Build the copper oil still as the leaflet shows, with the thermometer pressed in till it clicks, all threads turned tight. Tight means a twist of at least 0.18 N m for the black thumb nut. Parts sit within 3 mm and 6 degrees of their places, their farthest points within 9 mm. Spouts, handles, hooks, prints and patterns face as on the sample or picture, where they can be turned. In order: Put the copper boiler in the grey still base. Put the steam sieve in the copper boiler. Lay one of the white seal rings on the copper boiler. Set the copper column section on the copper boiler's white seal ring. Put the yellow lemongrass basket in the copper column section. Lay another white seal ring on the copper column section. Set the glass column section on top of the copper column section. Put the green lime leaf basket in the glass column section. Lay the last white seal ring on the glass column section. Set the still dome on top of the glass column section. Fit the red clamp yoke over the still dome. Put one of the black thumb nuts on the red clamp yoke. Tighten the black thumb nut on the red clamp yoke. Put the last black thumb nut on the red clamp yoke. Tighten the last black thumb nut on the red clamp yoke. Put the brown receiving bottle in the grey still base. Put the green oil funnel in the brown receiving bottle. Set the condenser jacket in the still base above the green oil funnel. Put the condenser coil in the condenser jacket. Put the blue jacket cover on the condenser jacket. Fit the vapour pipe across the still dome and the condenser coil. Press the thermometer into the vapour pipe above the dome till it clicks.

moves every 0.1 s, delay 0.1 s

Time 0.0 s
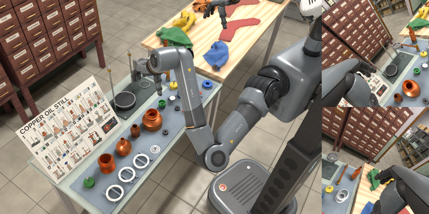C548 R561685553499600500440499580096t517487622i529606624m506607625r482607621e655657573 L488692456499600500560501420096t517513622i529394623m506393625r482393621e540706383

hold
B502500504
B506500514
B511500528
L498501500 B516501542
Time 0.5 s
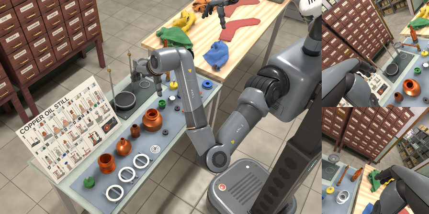C548 R557684552499600500437499578096t517487622i529606624m506607625r482607621e648657575 L487692452499600500563501422096t517513622i529394623m506393625r482393621e541706381

R497501500 B521501553
L498501498 B525501560
R498500499 B528502567
B530502572
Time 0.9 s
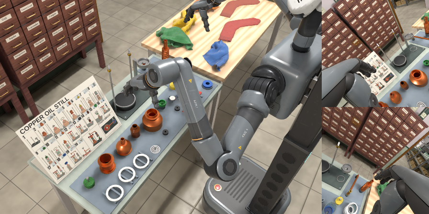C548 R532685543499600500424499565096t517487622i529606624m506607625r482607621e619657583 L483692432499600500576500435096t517513622i529394623m506393625r482393621e549707372

B530502574
B530502572
B528502569
B526502563
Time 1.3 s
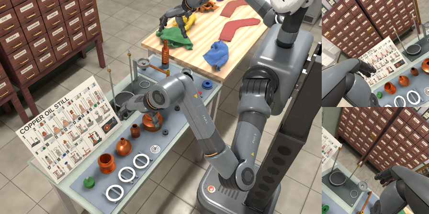C548 R506685526499600500412500547096t517487622i529606624m506607625r482607621e581657584 L482692407499600499589500454096t517513622i529394623m506393625r482393621e561707364

B523502554
R502499500 B519501543
L501499501 B514501531
B508501519
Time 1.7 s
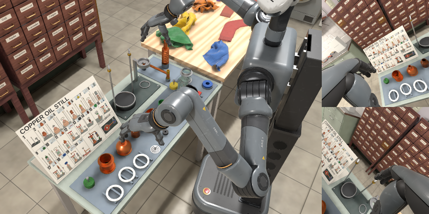C548 R492685514500600500406500535096t517487622i529606623m506607625r482607621e561657582 L484692392499600500594500466096t517513622i529394623m506393625r482393621e567707360

R502499502 L502499502
R503499502
L501499501
hold
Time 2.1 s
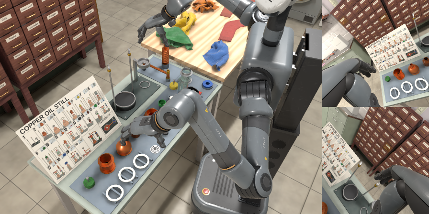C548 R491685512499600500405499533096t517487622i529606623m506607625r482607621e556657581 L485692391499600499595501468096t517513622i529394623m506393625r482393621e569706359

hold
hold
hold
hold
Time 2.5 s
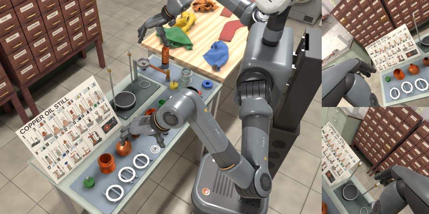C548 R491685512499600500405500533096t517487622i529606624m506607625r482607621e557657581 L485692390499600499595500468096t517513622i529394623m506393625r482393621e569706359

hold
hold
B500500500
R500501499499500500500
R501504496496500499500
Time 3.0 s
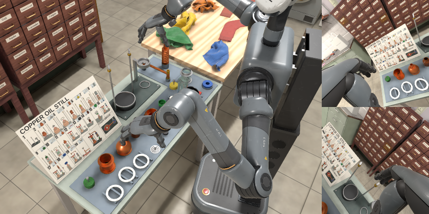C548 R491685512499600499405499532096t517487622i529606623m506607625r482607621e556657581 L485692390499600499595501468096t517513622i529394623m506393625r482393621e569706359

R502508492493500498500e500503501
R503512488490501497500e501503502
R504514484486502495500e501508504
R505516480482503494500e501510504
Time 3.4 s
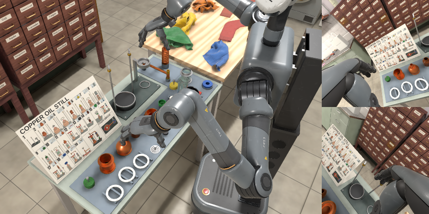C548 R492688508502599490406505533096t517487622i529606623m506607625r482607621e557658582 L485692390499600499595501468096t517513622i529394623m506393625r482393621e569706359

R506517476478504493500e502510505
R508517473474506490500e503513507
R510514470471509488500e503515507
R510512469468512485500e504516507
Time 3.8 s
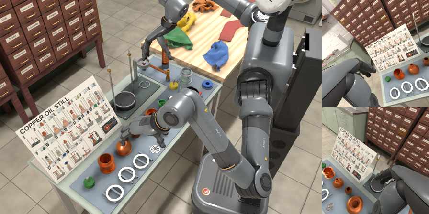C548 R495696495514587453411532533096t517487622i529606623m506607625r482607621e557665584 L485692390499600499595501468096t517513622i529394623m506393625r482393621e569706359

R508507469465515482500e505518508
R504502470462519479500e506521509
R499497475460523475500e507519508
R492494482459527470500e508521509
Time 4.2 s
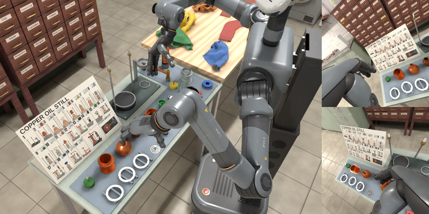C548 R498697480516544412435572525096t517487622i529606623m506607625r482607621e560672588 L485692390499600499595501468096t517513622i529394623m506393625r482393621e569706359

R484492490458530467500e508523508
R478490494458531467500e509523507
R477486494460530470500e506520504
R479481491462526474500e500516499
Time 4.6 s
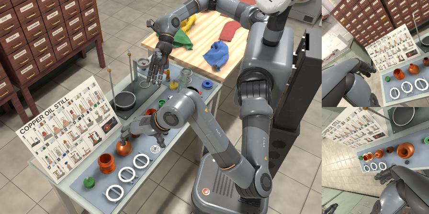C548 R489690475478483404483598487096t517487622i529606623m506607625r482607621e562681590 L485692391499600499595501468096t517513622i529394623m506393625r482393621e569706360

R482480491463524476500
R482482495464524475500
R482488503463524473500
R482496509462524472500
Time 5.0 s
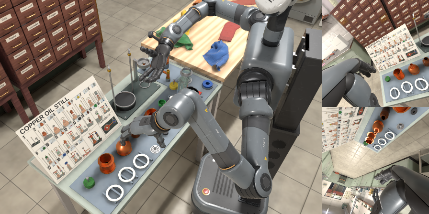C548 R479681473434456439505578438096t517487622i529606623m506607625r482607621e561688588 L485692390499600499595500468096t517513622i529394623m506393625r482393621e569706359

R484505514463524471500
R487513517464524471500e498517494
R491521519465524471500e498516493
R494529521467524471500e498515493
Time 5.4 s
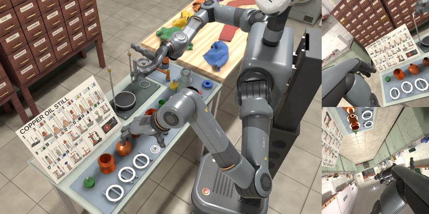C548 R471686482404474492500530405096t517487622i529606623m506607625r482607621e559696585 L485692390499600499595501468096t517513622i529394623m506393625r482393621e569706359

R498538523468525471500e498516492
R502547523469527470500e498518491
R506552520469528469500e497516489
R507549511467527470500e494513487
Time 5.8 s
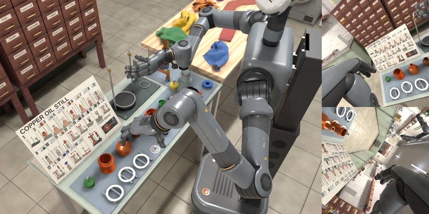C548 R470706494409526531465490407096t517487622i529606623m506607625r482607621e559703581 L485692391499600499595501468096t517513622i529394623m506393625r482393621e569706359

R506541502466525472500e491510485
R506534496467524475500e491508485
R507528493470523478500e491506485
R508525491474522481500e492505486
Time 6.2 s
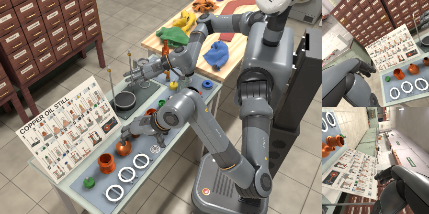C548 R474726495444575534426472439096t517487622i529606623m506607625r482607621e555707575 L485692390499600499595501468096t517513622i529394623m506393625r482393621e569706359

R510522491477522483500e492504487
R511520491480521484500e493503488
R511517491483519485500e494503489
R510514492486517487500e495503490
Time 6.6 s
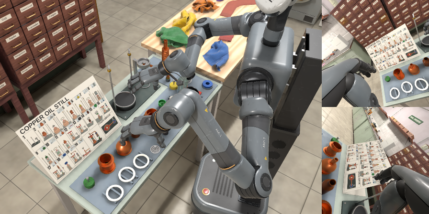C548 R480736490475595518405480476096t517487622i529606623m506607625r482607621e552708569 L485692390499600499595501468096t517513622i529394623m506393625r482393621e569706359

R509512493488516489500e496503491
R509510493491514491500e497502492
R508508495493511492500e498502494
R507506496495508494500e498502495
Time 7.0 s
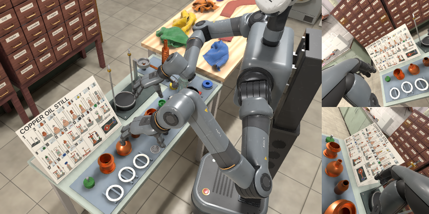C548 R485742487494600505400494501096t517487622i529606623m506607625r482607621e551710566 L485692390499600499595501468096t517513622i529394623m506393625r482393621e569706359

R505504497496506496500e498501497
R502502498498504498500e499500498
R501501500499502499500
hold
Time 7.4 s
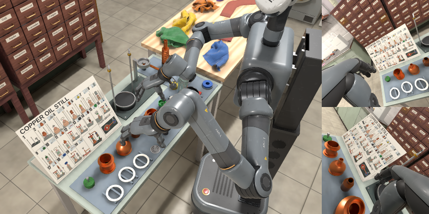C548 R486743485500600500400500509096t517487622i529606623m506607625r482607621e551710565 L485692390499600499595501468096t517513622i529394623m506393625r482393621e569706359

hold
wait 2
Rr500498500
Rr502475501
Rr505445485
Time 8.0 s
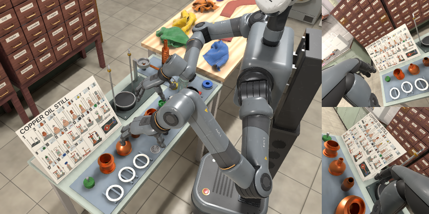C548 R487743485500600500400500509096t517487622i529606623m506607625r483601622e551710565 L485692390499600499595501468096t517513622i529394623m506393625r482393621e569706359

Rr505440460
Rr503460446
Rr501485463
Rr500497485
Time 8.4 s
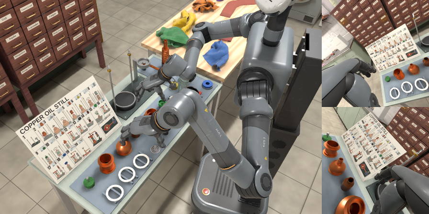C548 R487743485500600500400500509096t517487622i529606623m506607625r487540572e551710565 L485692390499600499595501468096t517513622i529394623m506393625r482393621e569706359

Rr500500495
R500502500t500503501i500498501m500497500
R500512500t500508502i500496501m500496500r500500496
R501523499t500502501i500498501m500498500r500500499
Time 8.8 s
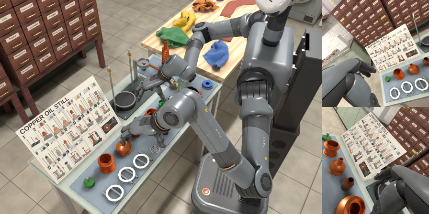C548 R487746485500600500400500509096t517490623i529604624m506605625r487540567e551711565 L485692390499600499595501468096t517513622i529394623m506393625r482393621e569706359

R501531499
R500534500
R501528500e504507499
R501520500
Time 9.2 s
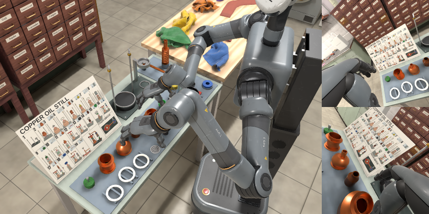C548 R487759485500600500400500509096t517490623i529604624m506604625r487540567e554716564 L485692390499600499595501468096t517513622i529394623m506393625r482393621e569706359

R500510501
hold
R500501500
R500500500
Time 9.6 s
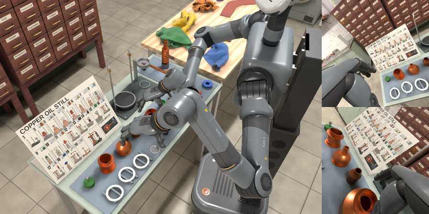C548 R487762485500600500400500509096t517490623i529604624m506604625r487540567e554716564 L485692390499600499595501468096t517513622i529394623m506393625r482393621e569706359

hold
hold
R501511501t500506501i500495501m500497500
R501521501501501500500t500508501i499494501m500495500
R501524500m500495500
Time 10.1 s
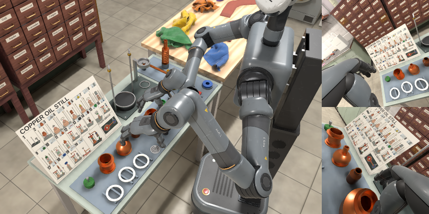C548 R487765485500600500400500510093t517493623i529601625m506603625r487540567e555718563 L485692390499600499595501468096t517513622i529394623m506393625r482393621e569706359

R500520500500500500500t500505500i500497500m500495500
R500512500t500504500i500497499m500495500
Rt500504500m500495500
Rt500504500i500497500m500495500
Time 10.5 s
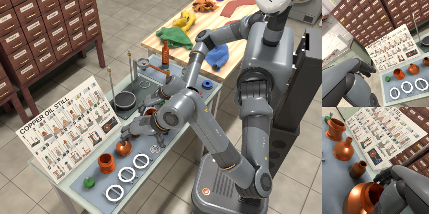C548 R487772485500600501400500510079t517500624i528595625m506596625r487540567e556720563 L485692390499600499595501468096t517513622i529394623m506393625r482393621e569706359

Rt500504500i500495500m500495500
Rt500504500i499494500m500495500
Rt500504500m500495500
Rt500504500i500495500m500495500
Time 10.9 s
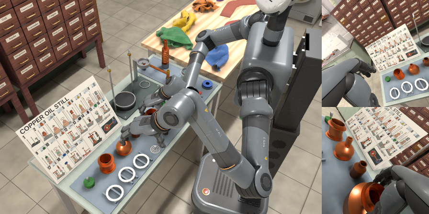C548 R487772485500600500400500510069t517504624i527590625m506591625r487540567e556720563 L485692390499600499595501468096t517513622i529394623m506393625r482393621e569706359

Rt500504500i499495500m500495500
Rt500499500i499495500m500495500
Ri500495500m500495500
Ri500501500m500495500
